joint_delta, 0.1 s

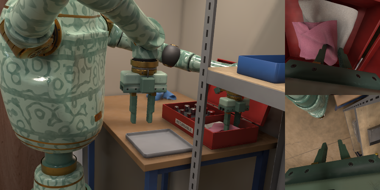R joints 131 43 -129 133 -99 76 -63, 343 -189 191, -1 -1 -100, 87 49 -1, 32. L joints 74 26 -73 53 -141 102 121, 598 256 40, -1 0 -100, 79 61 -1, 34. Torso joints 371. Base. Camera 517 -933 449, -22 94 -25, 97 24 5

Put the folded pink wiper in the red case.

L505496500486501499491500 B500500500
